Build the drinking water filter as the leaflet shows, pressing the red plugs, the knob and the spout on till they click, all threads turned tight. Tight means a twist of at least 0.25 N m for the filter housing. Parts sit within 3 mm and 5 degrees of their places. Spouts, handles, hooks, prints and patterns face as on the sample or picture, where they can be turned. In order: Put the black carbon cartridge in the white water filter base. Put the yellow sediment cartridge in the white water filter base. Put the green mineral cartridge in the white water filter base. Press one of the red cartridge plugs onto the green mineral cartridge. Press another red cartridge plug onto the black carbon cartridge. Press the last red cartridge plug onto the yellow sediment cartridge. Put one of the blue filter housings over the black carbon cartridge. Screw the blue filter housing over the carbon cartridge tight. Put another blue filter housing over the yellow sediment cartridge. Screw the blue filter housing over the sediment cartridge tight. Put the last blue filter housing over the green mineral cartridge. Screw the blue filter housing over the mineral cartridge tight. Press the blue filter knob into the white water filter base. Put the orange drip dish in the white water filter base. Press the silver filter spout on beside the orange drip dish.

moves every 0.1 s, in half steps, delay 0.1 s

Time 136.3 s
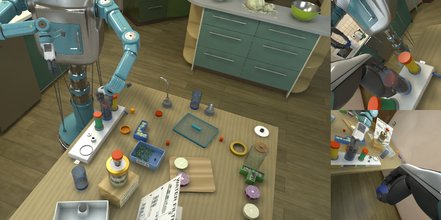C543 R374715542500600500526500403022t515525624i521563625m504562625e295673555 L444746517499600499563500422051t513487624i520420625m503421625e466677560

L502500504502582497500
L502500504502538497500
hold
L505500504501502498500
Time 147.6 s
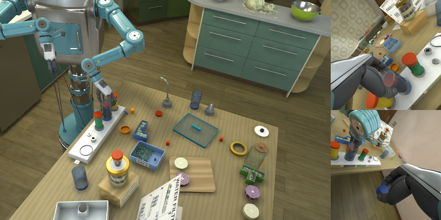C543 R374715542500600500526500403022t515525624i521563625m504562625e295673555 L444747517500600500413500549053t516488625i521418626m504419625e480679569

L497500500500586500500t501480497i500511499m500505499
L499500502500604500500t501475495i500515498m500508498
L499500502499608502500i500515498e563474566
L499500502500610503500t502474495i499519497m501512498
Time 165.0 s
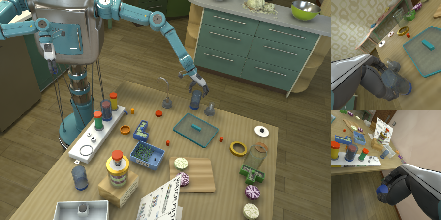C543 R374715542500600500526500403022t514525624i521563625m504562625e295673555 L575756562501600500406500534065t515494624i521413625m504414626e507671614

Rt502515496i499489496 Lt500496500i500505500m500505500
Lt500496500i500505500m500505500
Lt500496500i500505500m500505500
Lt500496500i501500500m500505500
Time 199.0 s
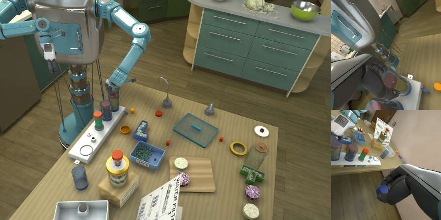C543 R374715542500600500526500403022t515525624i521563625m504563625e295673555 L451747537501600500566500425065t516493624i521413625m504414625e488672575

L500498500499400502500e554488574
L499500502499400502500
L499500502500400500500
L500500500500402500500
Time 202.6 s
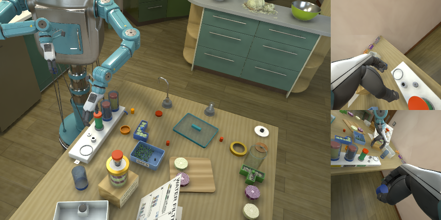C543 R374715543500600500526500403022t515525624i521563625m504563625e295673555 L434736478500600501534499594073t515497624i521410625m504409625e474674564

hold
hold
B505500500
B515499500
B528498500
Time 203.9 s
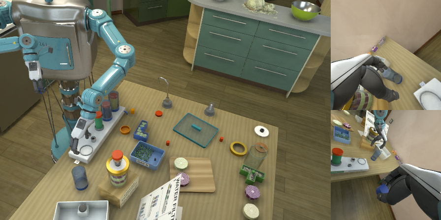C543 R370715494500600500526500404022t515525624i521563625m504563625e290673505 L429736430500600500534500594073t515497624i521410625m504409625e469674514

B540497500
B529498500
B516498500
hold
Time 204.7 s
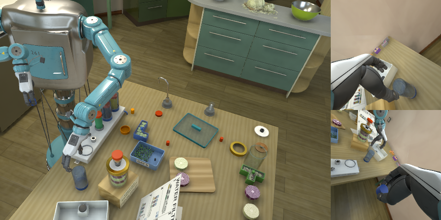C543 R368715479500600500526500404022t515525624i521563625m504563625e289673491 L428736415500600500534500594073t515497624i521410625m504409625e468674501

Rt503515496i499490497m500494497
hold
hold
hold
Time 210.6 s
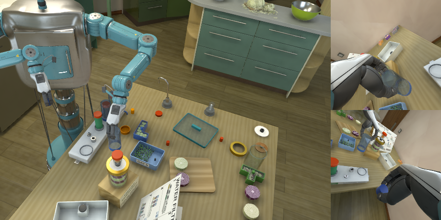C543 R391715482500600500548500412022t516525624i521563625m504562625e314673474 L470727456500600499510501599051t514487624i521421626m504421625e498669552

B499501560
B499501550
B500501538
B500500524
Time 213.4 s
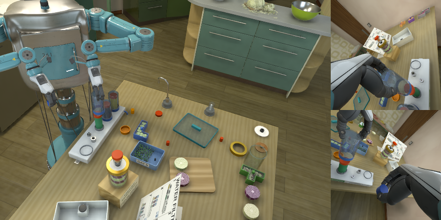C543 R388715480500600500565500424022t515525624i521563625m504562625e307672466 L437715497500600500449500586051t514487624i521421626m504421625e490667551

hold
hold
hold
hold
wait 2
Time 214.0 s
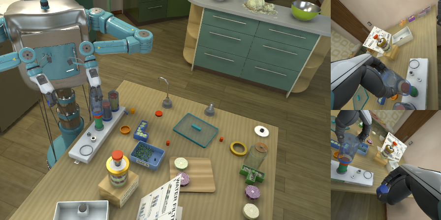C543 R388715480500600500565500424022t515525624i521563625m504562625e307672466 L436716497500600500449500586051t514487624i521421626m504421625e490668550

L502512501
L503524500
L503530500503500500500
L501532498
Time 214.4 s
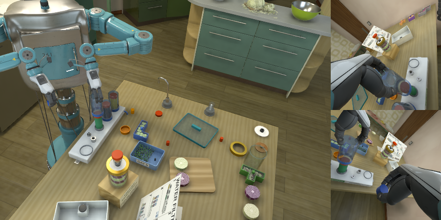C543 R388715480500600500565500424022t515525624i521563625m504562625e307672466 L436720497500600500449500586051t514487624i521421626m504421625e490670550

L500544500500500500500
L499558502e498526503
L499566502
L499564502
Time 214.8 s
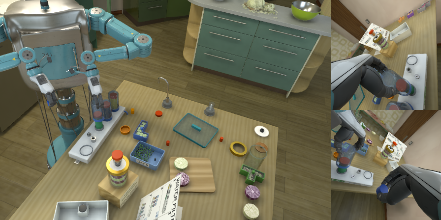C543 R388715480500600500565500424022t515525624i521563625m504562625e307672466 L436732497500600501449500586051t514487624i521421626m504421625e489676551

L500558500
L500552500
L500542500
L499532502
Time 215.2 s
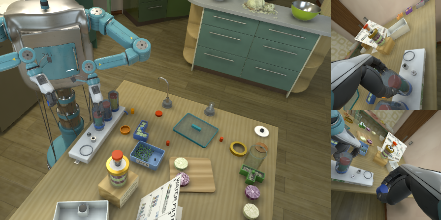C543 R388715480500600500565500424022t515525624i521563625m504562625e307672466 L436742497500600501449499586051t514487624i521421626m504421625e488681551

L499518502
L500506503
hold
L500506503
L500506503502508501500e503492502
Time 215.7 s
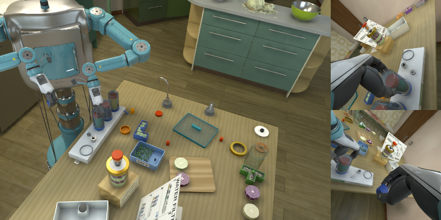C543 R388715480500600500565500424022t515525624i521563625m504562625e307672466 L436745497500600500449500586051t514487624i521421626m504421625e488684552

L500506503502546501500e525474530
L499506504503588500500
L501506506503608500500e541452565
L499508507502610501500
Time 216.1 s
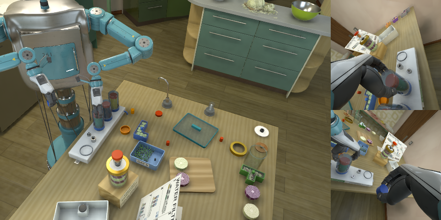C543 R388715480500600500565500424022t515525624i521563625m504562625e307672466 L436745497501600500489500599051t514487624i521421626m504421625e494676561

L499508507502598501500e519442525
Rt500515496 L499508507502586501500e503434492
L499508507503576502500t504473495
L501506506502562501500
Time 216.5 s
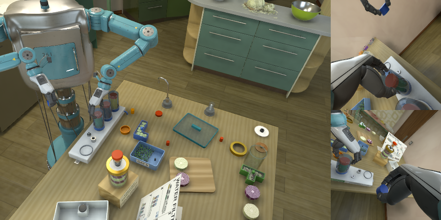C543 R388715480500600500565500424022t515525624i521563625m504562625e307672466 L436745497501600500555500584051t513487624i521421625m504421625e496662561

L504506505500550500500e487464475
L502506504501544498500e498508493
L502506504503544500500
L502506504503548500500e504556505
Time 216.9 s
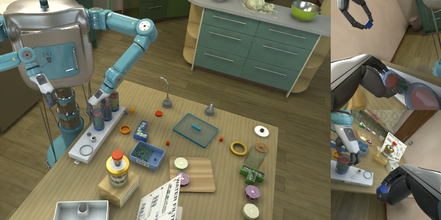C543 R388715480500600500565500424022t515525624i521563625m504563625e307673466 L436745497501600499581500559051t514487624i521421626m504421625e494661558

L502508504503568500500e497578500
L502506507502592501500e481572472
L502506507502606501500
L504506505502612501500
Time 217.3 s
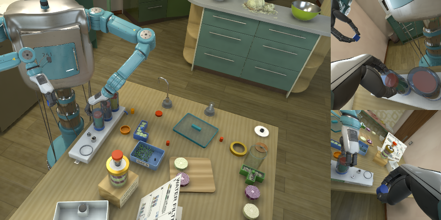C543 R388715480500600500565500424022t515525624i521563625m504563625e307672466 L436745498500600500600500508051t514487624i521421626m504421625e491673553

L504506505503614500500e441514419
L504506505501614498500
L502506504501614498500t505472495m501510498e432500427
L502506504503612500500e432492434
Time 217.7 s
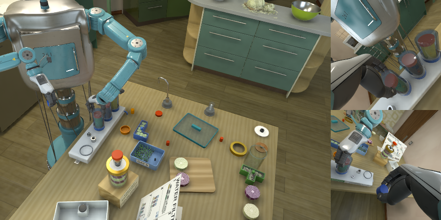C543 R388715480500600500565500424022t515525624i521563625m504563625e307672466 L436745498500600499574500433051t513487624i521421626m504421625e478675537

L502506504503578500500
hold
L504506505500508500500
hold
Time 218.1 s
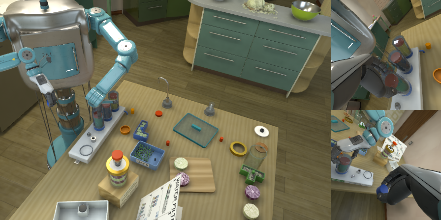C543 R388715480500600500565500424022t515525624i521563625m504563625e307672466 L436745498500600500538500407051t515488625i521421626m504422625e472674531

hold
L505502504503498500500t503475495i499515497m500507498
L505502504503496500500t501490499i500506499m500503499
L502502504t501500500i500499500m501500500
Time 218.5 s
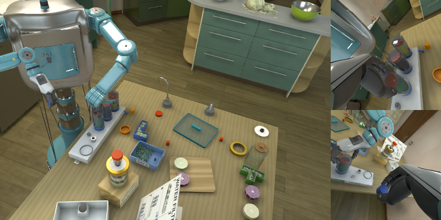C543 R388715480500600500565500424022t515525624i521563625m504563625e307672466 L436745498500600500538500408051t514488624i521422625m504422625e472674531

L502502504500498500500t501501500m500499500
Lt501501500i500498500m500498500
L503500502500492500500t501501500i500497500m500497500e504494501
L502500501500456500500t502503500i500495500m500495500e524496518
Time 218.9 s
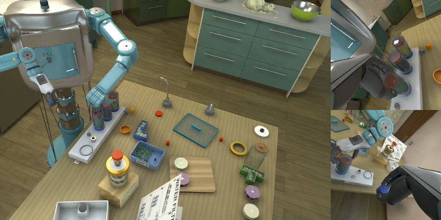C543 R388715480500600500565500424022t515525624i521563625m504563625e307672466 L437745498500600500540500408056t513491624i521420625m504420625e473673532

L499500502500416500500t502504500i500494500m500494500
L499500502500394500500t501502500i500496500e564502565
L500498500500390500500t500499500
L498498499499390502500e563488579
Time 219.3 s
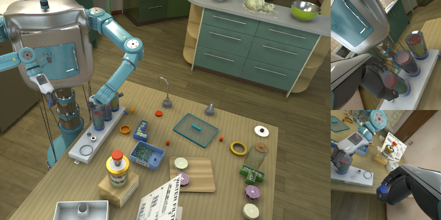C543 R388715480500600500565500424022t515525624i521563625m504563625e307672466 L437745498501600500579499439065t515494624i521414625m504414625e481674540

L497500500499390502500
L497500500499392502500
L498498499500398500500e532460553
L498498499499418502500
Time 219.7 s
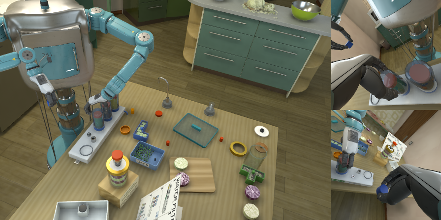C543 R388715480500600500565500424022t515525624i521563625m504563625e307672466 L436746498501600501599499515064t515493624i521414625m504414625e493671556

L498498499499440502500e507458513
L498500499499452502500e496456495
Rt502514497i499489497 L498500499500456500500
L499500502502454501500
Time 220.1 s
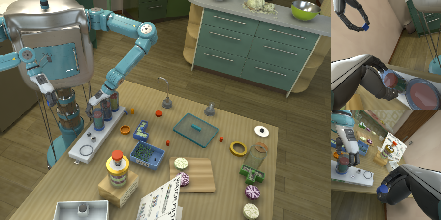C543 R388715480500600500565500424022t515525624i521563625m504563625e307672466 L436745498501600500577499564064t515493624i521414625m504414625e494659559

L497500500502446501500
L498500499500438500500
L502500497498432499500
L502498497498420499500e498556506
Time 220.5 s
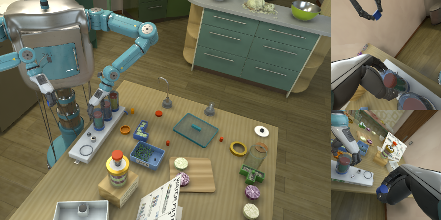C543 R388715480500600500565500424022t515525624i521562626m504562625e307672466 L436746498500600501551499586064t515493624i521414625m504414625e496665562

L501498496498404499500
L501498496498392499500
L501500496498388499500e456552433
L502500497498390499500
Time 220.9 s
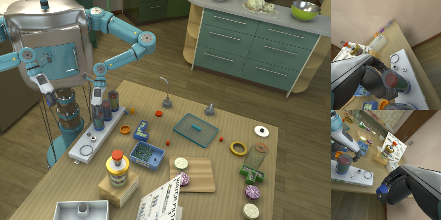C543 R388715480500600500565500424022t515525624i521562626m504562625e307672466 L436745498500600501477499597064t515493624i521414625m504414625e491680556

L501502498498390499500e436548425
L499502502501390498500e432536424
L499502502503392500500e432502422
L500500500501422498500e453484443
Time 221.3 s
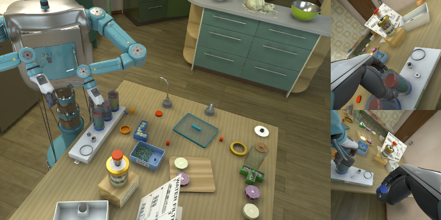C543 R388715480500600500565500424022t515525624i521562626m504562625e307672466 L436745497499600500414499550064t515493624i521414625m504414625e478687540

L501498498501466498500
L500500500501492498500
hold
hold
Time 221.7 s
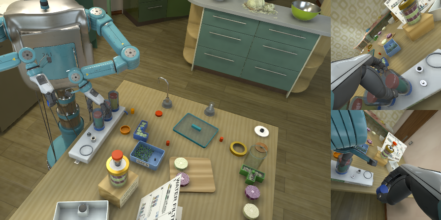C543 R389715480500600500565500424022t515525624i521562626m504562625e307672466 L437745497500600500404500527064t515493624i521414625m504414625e475685537

hold
hold
L502500501500504500500t500495500i500504500m500504500e503490500
L500500500500508500500t500490500i500509500m500509500e505480496
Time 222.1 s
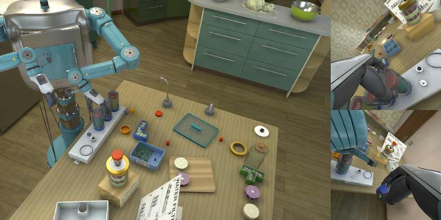C543 R388715480500600500565500424022t515525624i521562626m504562625e307672466 L436745497500600500404500527064t515493624i521414625m504414625e475685537

L500500500500510500500t500496500i500502500m500501500e505480496
L500500500500516500500t501490500i500504500m500501500e508478499
Rt501515496i500490496 L500500500502550501500t501480498i500510499m500503499
L500500500502586501500t501474496i500515498m500507499
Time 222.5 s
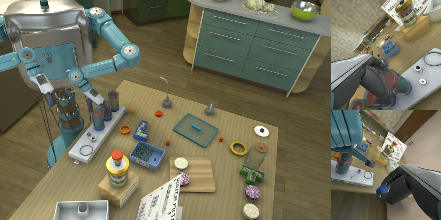C543 R388715480500600500565500424022t515525624i521562626m504562625e307672466 L436745497500600500408500539054t515488625i521419626m504418625e478679538

L500502500500604500500
L500502500500610500500t502473494i500519497m500509498
L500500500500610500500t502473494
L499500502500610503500e551454575
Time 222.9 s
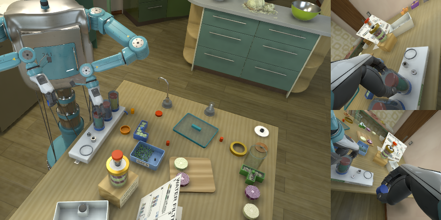C543 R388715480500600500565500424022t515525624i521562625m504562625e307672466 L436745497501600501459499591051t515486624i521419625m504420625e490672551

L499502502500610503500
L498502503500606503500e519440535
L496502505500590503500
L496502505500574503500
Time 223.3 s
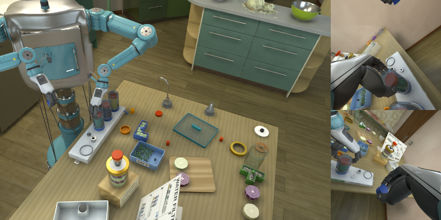C543 R389715480500600500565500424022t515525624i521562625m504562625e307672466 L436745497501600501527499596051t515485624i521419625m504420625e495663559

L495502506502566501500
L498502506501552498500e455424444
L499500504501532498500t506474495i499519497m501510499e472464468
Re498498499 L499500502500520500500e496500495
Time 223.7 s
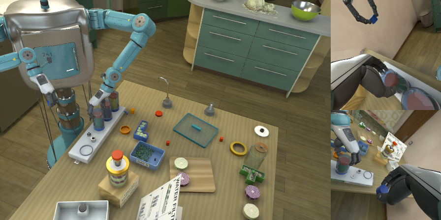C543 R388715480500600500565500424022t515525624i521562625m504562625e307672466 L436746498500600500569500573051t513485624i521419625m503419625e489647551

L496502502500516500500
L496500505502516501500
L496500505503518500500
L498500506503518500500
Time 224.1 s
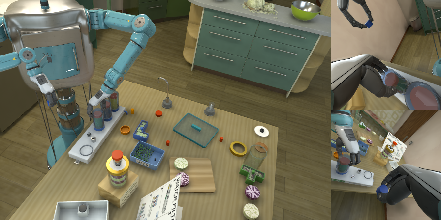C543 R389715480500600500565500424022t515525624i521562625m504562625e307672466 L436745497500600500578500562051t515485624i521419625m504420625e492653554

L498500506502518501500e514542518
L496500505502518501500
L498500506502518501500
L496500505501518498500e504530505
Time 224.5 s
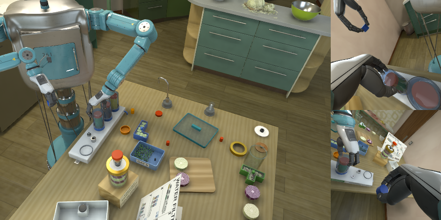C543 R389715480500600500565500424022t515525624i521562625m504562625e307672466 L436745497500600500585500552051t515486624i521419625m504420625e494660557

L496500505501518498500
L498500506502516501500
L498502506503534500500e496534495
L499502507503570500500
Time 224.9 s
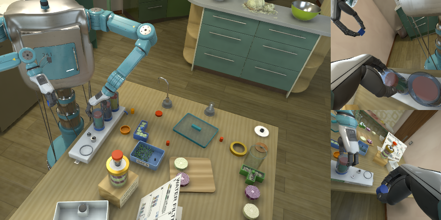C543 R388715480500600500565500424022t515525624i521562625m504562625e307672466 L436745497500600500592500540051t515485624i521419625m504420625e494666557

L499502507503598500500
L499502507502608501500e456528433
L499502507503610500500
L501502508503612500500e439508425
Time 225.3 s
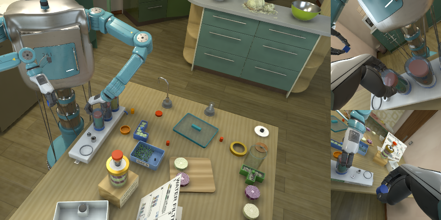C543 R388715480500600500565500424022t515525624i521562625m504562625e307672466 L436746497500600499596500473051t515486624i520419625m504420625e486672545

L501502508503612500500
L502500507502610497500e435500437
L502500507502590497500
L502500507502548497500
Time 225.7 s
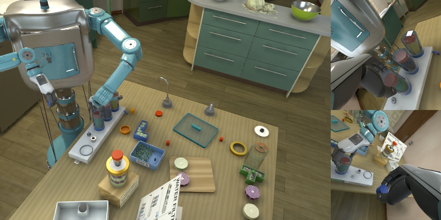C543 R388715480500600500565500424022t515525624i521562625m504562625e307672466 L436746497499600499549500413051t514486625i520420625m504421625e473673532

hold
hold
L504500508503502500500
hold
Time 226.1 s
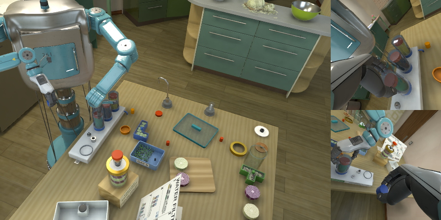C543 R388715480500600500565500424022t515525624i521562625m504562625e307672466 L436746497500600499538500407051t515487625i520420625m504421625e472673531

hold
L502500507502498497500t502484498i500509499m500504499
L502500507502496497500t500498500i500501500m500501500
Lt500501500i500499500m500499500
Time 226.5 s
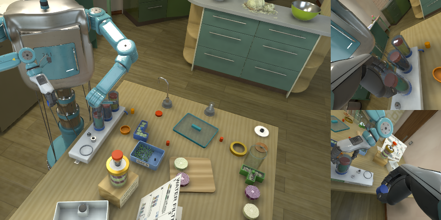C543 R388715480500600500565500424022t515525624i521562625m504562625e307672466 L436746497500600500538500408052t514488625i520420625m503421625e472673531

L504500505t501501500i500498500m500498500
Lt501500500i500497500m500497500
L502500504500492500500t501501500i500497500m500497500
L500500503500454500500t502504500i500495500m500494500e527498521
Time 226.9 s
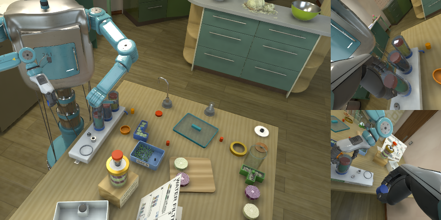C543 R388715480500600500565500424022t515525624i521562625m504562625e307672466 L437746498500600500539500408057t513491624i520418625m503419626e473673532

L499502502500414500500m501495500
L499500502500394500500t502502500m501497500e562500561
L499500502500390500500t501500500
L498498499500390500500t500499500i501500500e561490575
